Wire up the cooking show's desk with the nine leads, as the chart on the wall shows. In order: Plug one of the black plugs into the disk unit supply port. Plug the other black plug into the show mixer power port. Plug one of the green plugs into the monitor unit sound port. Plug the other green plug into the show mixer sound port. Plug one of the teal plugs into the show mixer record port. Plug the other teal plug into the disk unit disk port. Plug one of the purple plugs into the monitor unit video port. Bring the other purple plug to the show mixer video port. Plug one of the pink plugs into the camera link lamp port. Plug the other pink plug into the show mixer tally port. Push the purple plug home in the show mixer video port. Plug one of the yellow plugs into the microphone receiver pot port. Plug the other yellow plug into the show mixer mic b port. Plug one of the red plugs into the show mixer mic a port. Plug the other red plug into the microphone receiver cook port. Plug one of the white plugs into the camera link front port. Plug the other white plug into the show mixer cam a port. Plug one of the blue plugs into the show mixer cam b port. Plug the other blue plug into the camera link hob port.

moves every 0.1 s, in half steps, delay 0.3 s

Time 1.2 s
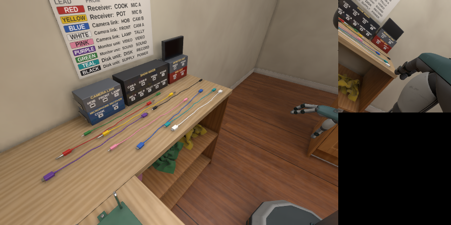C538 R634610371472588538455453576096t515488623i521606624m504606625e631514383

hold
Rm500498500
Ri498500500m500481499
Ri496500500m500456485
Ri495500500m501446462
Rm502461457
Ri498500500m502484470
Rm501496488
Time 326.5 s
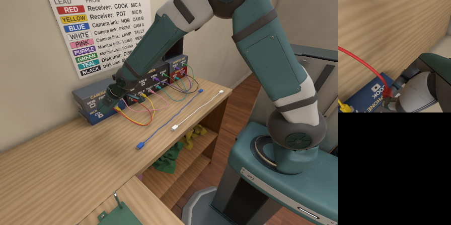C538 R428602389471557577432544442002t516533624i516557626m507545563e523500340

R477570513
R470534522500500500500
R479510517
hold
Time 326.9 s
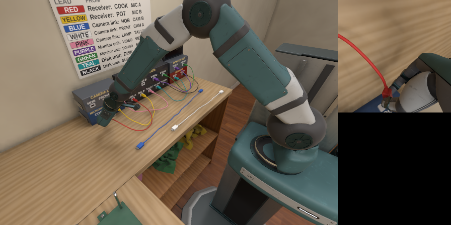C538 R423619389469556577444554437002t516533624i516557626m507545563e512511344

R500498500500500500500
hold
hold
R496502501498504507500
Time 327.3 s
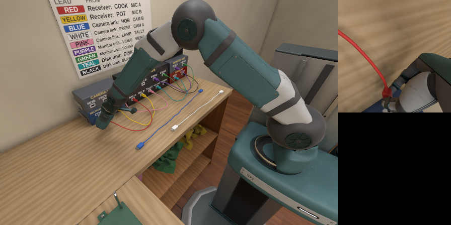C538 R419624392469556577444555438002t516533624i516557626m507545563e508516346

R494504500498508512500
R493506503498508512500t502512496
R493504503498506512500
R494502502498504507500
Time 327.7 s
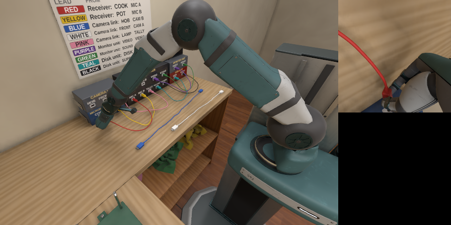C538 R418624392469556577443554438002t516533624i516557626m507545563e508517346

R498500501499502503500
R499500503
R497500503
R495500504
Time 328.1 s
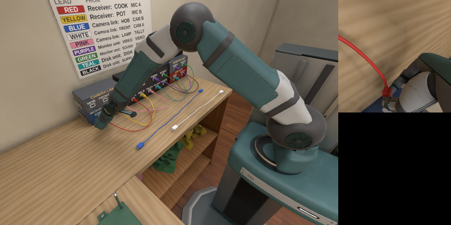C538 R417625393469555578436548440002t516534624i516558626m507545563e507518347

R495500504503498501500
R497500503509494505500
R499502503514490509500
R501504502520488512500
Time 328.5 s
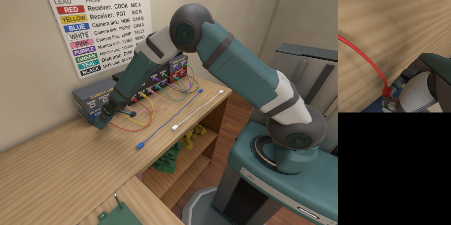C538 R416625394469555578436548440002t516534624i516558626m507545563e507518347

R501504502521486511500
R503504501521488511500
R502504499519490510500
R502502499511494506500
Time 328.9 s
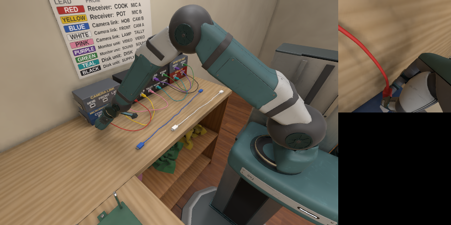C538 R415625394461545580437550441002t516534624i516558626m507545563e507519347

hold
hold
R497498503t501514495i502484494
R492498507t502524491i504475489m500500501
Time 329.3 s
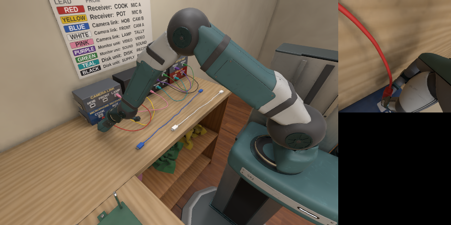C538 R415625394452532582438553443002t517534624i516558626m507545563e506520347

R490496508t503530486i506469484
R491494510
R492496512t503530486i506469484m500500499
R491500514501502502500
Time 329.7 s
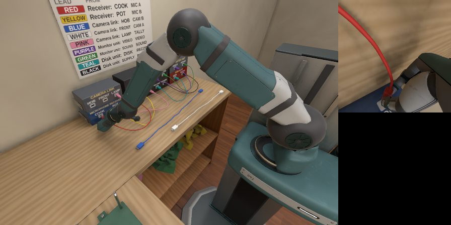C538 R415625395453532582437553443001t517534624i516557626m507545563e506521348

R490502517
R489502515
R486500514
R482500515
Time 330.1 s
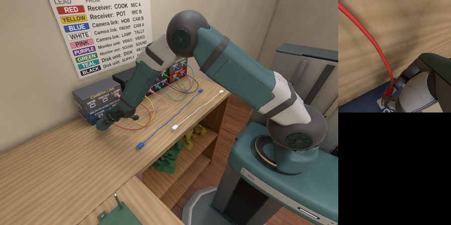C538 R413625396453532582437553443001t517535624i516557626m507545563e505522348

R481498516
R477496518
R483494517
R487494516
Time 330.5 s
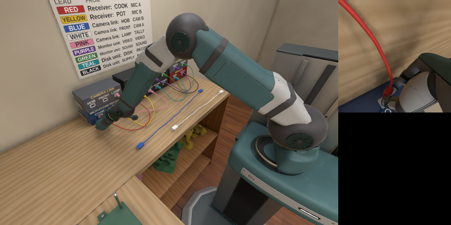C538 R412625397453532582437553444001t517534624i516556626m507545563e505523348

R488496518501502502500
R490498517
R490500517
R489502515
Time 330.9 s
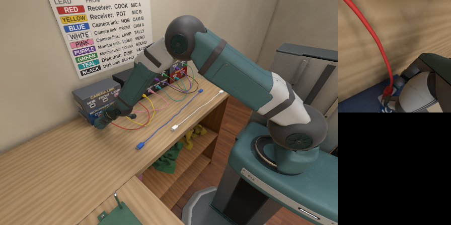C538 R410625399454532583437554444001t517534624i516557626m507545563e504524349

R493500509
R499500503501500502500
R499500503
hold
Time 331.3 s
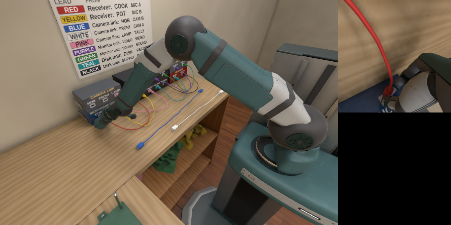C538 R410625399454532583437553444001t517534624i516557626m507545563e504524349

hold
R498500505500500500500t501516494i503483493
R497500503t500501500i500499500
Rt500498500i500502500
Rt500497500i499504500
R499500503t499493499i499509499m500500502
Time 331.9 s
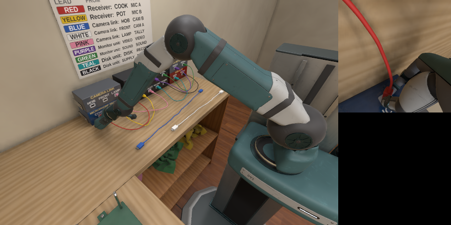C538 R411625399453532583437553444002t517534624i516557626m507545563e504524349

Rt499493500i499509499m500497504
Rt499498501i500505500m500499507
Rm500500504
R510494487500498500500t499497500i500503500m500500503
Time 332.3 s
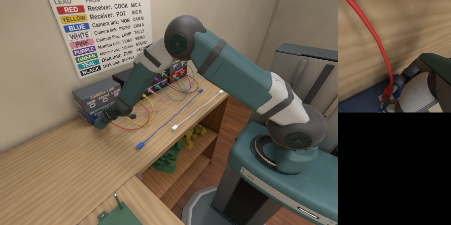C538 R410625399453532583437553444011t517528624i515564625m507544564e504524349

R527482464500496500500i500504500m500500502
R544458448497498499500i500503500
R555428448492502501500m499500502
R572418463478514504500m499501504
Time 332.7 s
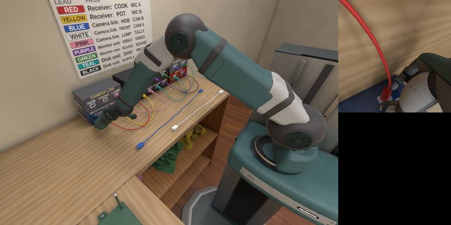C538 R412624397453532582437553443015t516525624i515569625m507543569e505523349

R591430486460534507500m500500502
R604452502447548508500m500500502
R611476508443556509500m500500501
R614490511444560511500
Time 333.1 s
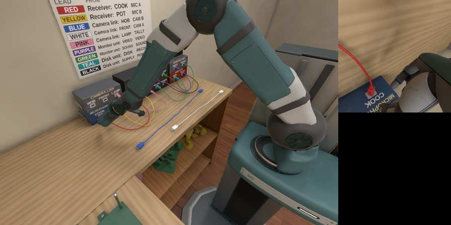C538 R425610387457540581432545442019t515523624i515571625m506543573e515507342

R615494513447562512500
R613494514449564512500
R611496514451564513500
R611496514453566512500
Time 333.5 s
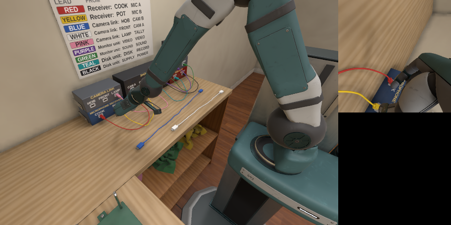C538 R450606388484569571409518462019t515523624i515571625m506543574e531495340

R611496514454568514500
R609498515456570515500
R607502516459572516500
R601522516464568516500
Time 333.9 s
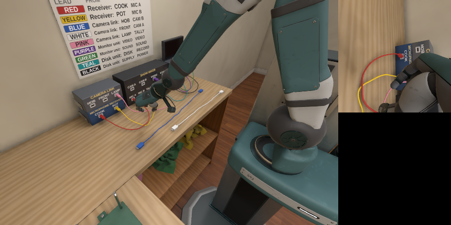C538 R474606389503590544400502505019t515523624i515571625m506543574e544488338

R594556515469562514500
R573576512477550511500
R547572510485532506500
R526552507493516503500
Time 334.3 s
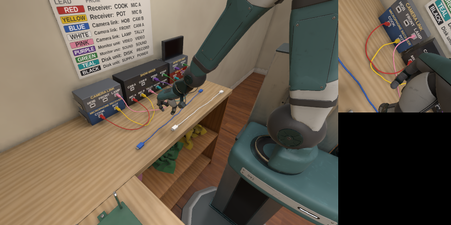C538 R495610389506599514415498552019t515523624i515571625m506543574e554485336

R513524506498506501500
hold
hold
hold
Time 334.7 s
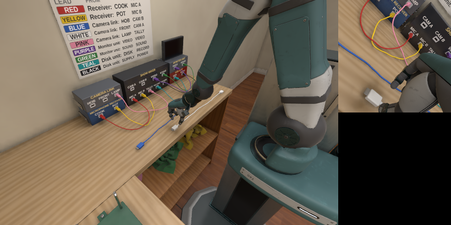C538 R503623390503600503428500569019t515523624i515571625m506543574e549489345

hold
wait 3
R493514494500496500500
R487530490502494499500
R488538492502494499500
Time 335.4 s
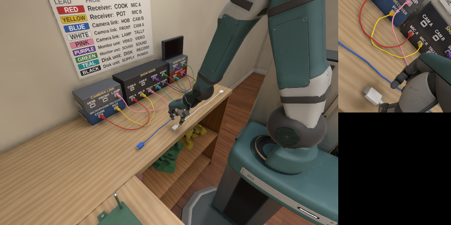C538 R504623390504600504428500569019t515523624i515571625m506543574e548489346

R494538496
R499524496
hold
hold
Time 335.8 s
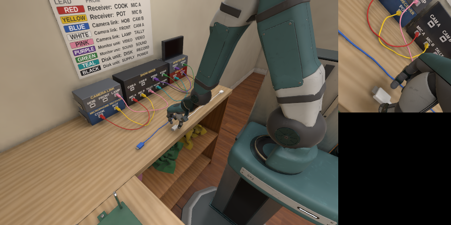C538 R502629389504600505425500566019t515523624i515571625m506543574e544492350

Rt500504500i500495500
hold
Rt500504500i500495500
Rt500504500i500495500
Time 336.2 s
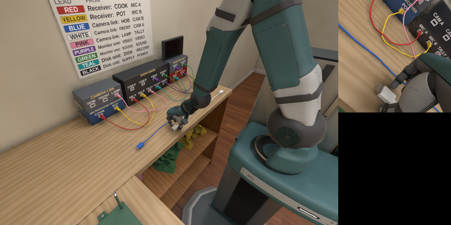C538 R502631389504600505425500566019t515523624i515571625m506543574e541494352

Ri500495500
Rt500503500i500495500
Rt500504500i500494500
Rt500501500i500498499
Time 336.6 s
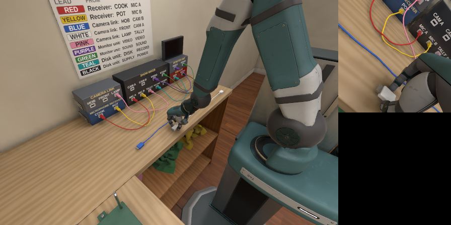C538 R502631389504600505425500566010t515528624i516564626m506543574e541494352

Rt500504499i501495498m500500499
Rt500507498i501492497m500500497
Ri501493498
Rt500508498i501492498m500500497
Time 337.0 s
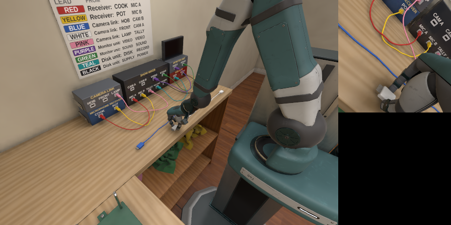C538 R502631389504600505425500566008t515529625i515561626m506543574e541494352

Rm500500497
Rt501508498m500500497
Ri501493498m500500497
Ri501492498m500500497
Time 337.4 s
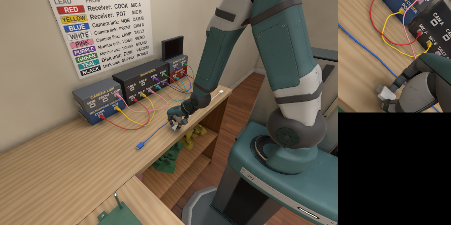C538 R502631389504600505425500566007t515530624i516560625m506543571e541494352

Rt501509498m500500497
R500496500m500500497
R498474501496502500500m500500497
R491452499492508501500
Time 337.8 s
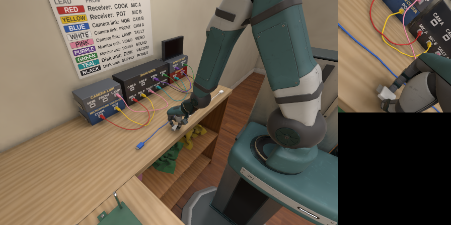C538 R502631389504600505425500566007t515530624i515560626m506544567e541494352

R476450494478524504500i502491497m500501498
R462462491464540506500
R453478490457546504500
R450492487458550502500
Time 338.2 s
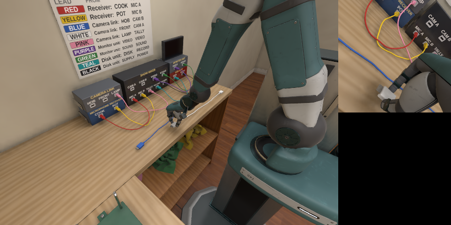C538 R500624388503600500428502570007t515530624i515561626m506544563e545491348

R452500487461552498500
R451502485463552498500
R449502486465554494500
R450502483468556491500
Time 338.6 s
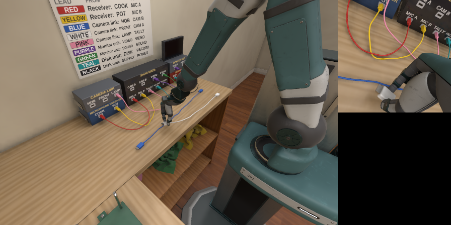C538 R490620385495595469456525586007t515530624i516560625m506545562e545490345

R450502483470556488500
R450502483473556487500
R450502481476558484500
R449500479479558480500
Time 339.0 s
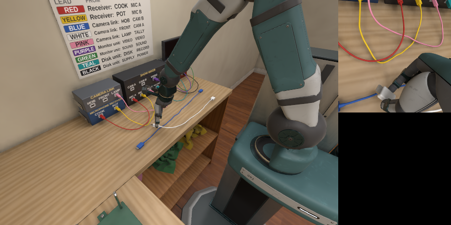C538 R479621381483585451495549587007t515530624i516560625m506545562e538493347

R449500479482558477500
R449500479486558475500
R449500479492558473500
R449498479495556470500
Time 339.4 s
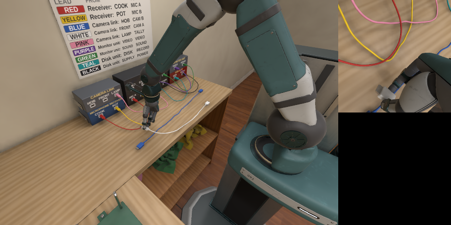C538 R468621377472580447537560571007t515530624i516560625m506545562e530498348

R447498480498556468500
R447500480502556467500
R446500478508554467500
R446500478512552465500
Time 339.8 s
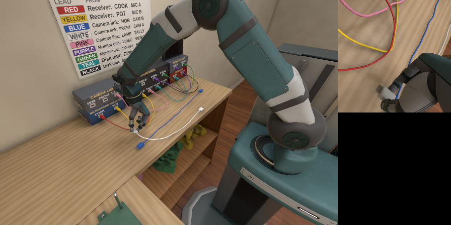C538 R456620372468584455574551543007t515530624i516560625m506545562e519506348

R446506478514550464500
R448518482517546466500
R463532489516534474500t502509497i500492497
R478540494511522485500
